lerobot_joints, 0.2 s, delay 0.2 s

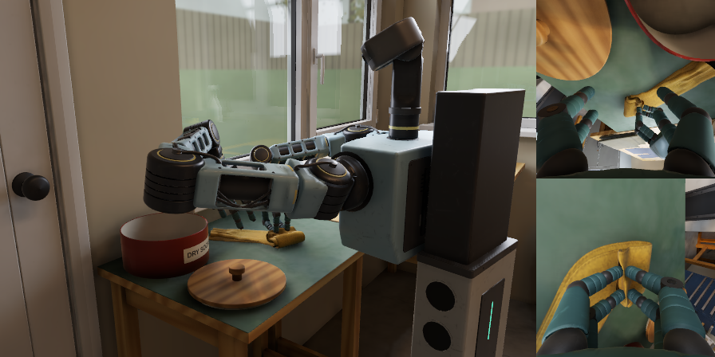R joints 92 7 -100 68 128 -91 -107, 402 40 36, -54 14 -83, -80 21 56, 1, tips 18 -10 128, 19 7 128, -19 9 129, -19 -8 128. L joints 116 72 -105 120 120 -82 -145, 384 205 121, -8 -37 -93, 98 -20 -1, 81, tips 19 48 131, 19 -48 131, -19 -48 131, -19 48 131. Torso joints 547. Base. Camera -448 830 466, 73 -64 -24, -66 -75 -1
{"right_j1.pos": 92.2, "right_j2.pos": 6.8, "right_j3.pos": -100.1, "right_j4.pos": 68.2, "right_j5.pos": 128.2, "right_j6.pos": -91.0, "right_j7.pos": -106.6, "right_grip.pos": 1, "right_thumb_x.pos": 18.3, "right_thumb_y.pos": -10.1, "right_thumb_z.pos": 128.3, "right_index_x.pos": 18.6, "right_index_y.pos": 6.9, "right_index_z.pos": 127.9, "right_middle_x.pos": -18.6, "right_middle_y.pos": 9.5, "right_middle_z.pos": 129.0, "right_ring_x.pos": -18.6, "right_ring_y.pos": -7.7, "right_ring_z.pos": 128.0, "left_j1.pos": 116.2, "left_j2.pos": 72.1, "left_j3.pos": -105.4, "left_j4.pos": 119.9, "left_j5.pos": 119.8, "left_j6.pos": -81.7, "left_j7.pos": -145.2, "left_grip.pos": 72, "left_thumb_x.pos": 18.8, "left_thumb_y.pos": 48.3, "left_thumb_z.pos": 130.9, "left_index_x.pos": 18.6, "left_index_y.pos": -48.4, "left_index_z.pos": 130.9, "left_middle_x.pos": -18.6, "left_middle_y.pos": -48.0, "left_middle_z.pos": 130.8, "left_ring_x.pos": -18.6, "left_ring_y.pos": 47.9, "left_ring_z.pos": 130.8, "t1.pos": 547.5, "forward.pos": 0.0, "left.pos": 0.0, "turn_left.pos": 0.0}

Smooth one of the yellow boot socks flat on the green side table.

{"right_j1.pos": 96.2, "right_j2.pos": 8.7, "right_j3.pos": -101.1, "right_j4.pos": 76.2, "right_j5.pos": 122.3, "right_j6.pos": -86.1, "right_j7.pos": -101.5, "right_grip.pos": 29, "right_thumb_x.pos": 18.5, "right_thumb_y.pos": -22.7, "right_thumb_z.pos": 131.2, "right_index_x.pos": 18.6, "right_index_y.pos": 24.5, "right_index_z.pos": 131.1, "right_middle_x.pos": -18.6, "right_middle_y.pos": 24.1, "right_middle_z.pos": 131.2, "right_ring_x.pos": -18.6, "right_ring_y.pos": -23.6, "right_ring_z.pos": 131.4, "left_j1.pos": 116.1, "left_j2.pos": 72.1, "left_j3.pos": -105.4, "left_j4.pos": 119.8, "left_j5.pos": 119.8, "left_j6.pos": -81.7, "left_j7.pos": -145.2, "left_grip.pos": 73, "left_thumb_x.pos": 18.8, "left_thumb_y.pos": 48.6, "left_thumb_z.pos": 130.9, "left_index_x.pos": 18.6, "left_index_y.pos": -48.8, "left_index_z.pos": 130.9, "left_middle_x.pos": -18.6, "left_middle_y.pos": -48.3, "left_middle_z.pos": 130.8, "left_ring_x.pos": -18.6, "left_ring_y.pos": 48.3, "left_ring_z.pos": 130.8, "t1.pos": 547.5, "forward.pos": 0.0, "left.pos": 0.0, "turn_left.pos": 0.0}
